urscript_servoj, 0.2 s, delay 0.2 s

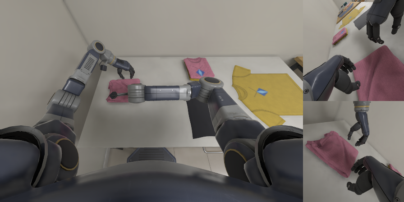R joints 2 66 -89 97 29 -92 85, 428 85 881, 0 0 -100, 99 11 0, 37, tips 15 21 124, 21 73 125, 4 73 126, -12 74 122, -27 76 109. L joints 30 64 -57 53 83 -83 -69, 592 168 883, 0 0 -100, -16 99 0, 37, tips 15 -21 124, 21 -72 125, 4 -73 126, -13 -74 121, -27 -75 109. Torso joints 564. Base. Head 0 60. Camera 101 1 1408, 50 0 -87, 0 -100 0
servoj([0.0381, 1.1457, -1.5508, 1.6950, 0.5034, -1.5979, 1.4920]) # right
rq_move(156) # right
set_thumb([0.015, 0.021, 0.124]) # right
set_index([0.021, 0.073, 0.125]) # right
set_middle([0.004, 0.073, 0.126]) # right
set_ring([-0.012, 0.074, 0.122]) # right
set_little([-0.027, 0.076, 0.109]) # right
servoj([0.5319, 1.1102, -0.9899, 0.9288, 1.4557, -1.4550, -1.1983]) # left
rq_move(156) # left
set_thumb([0.015, -0.021, 0.124]) # left
set_index([0.021, -0.072, 0.125]) # left
set_middle([0.004, -0.073, 0.126]) # left
set_ring([-0.013, -0.074, 0.121]) # left
set_little([-0.027, -0.075, 0.109]) # left
set_torso([0.564])
set_base([0.000, 0.000, 0.0000])
set_head([-0.0015, 1.0483])

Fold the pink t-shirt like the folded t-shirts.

servoj([-0.0258, 1.1254, -1.5159, 1.5966, 0.4721, -1.6653, 1.5940]) # right
rq_move(155) # right
set_ring([-0.012, 0.073, 0.122]) # right
servoj([0.3984, 1.1352, -0.9762, 0.8091, 1.4716, -1.4515, -1.2870]) # left
set_index([0.021, -0.073, 0.125]) # left
set_middle([0.004, -0.074, 0.126]) # left
set_ring([-0.013, -0.073, 0.122]) # left
set_head([-0.0003, 1.0463])
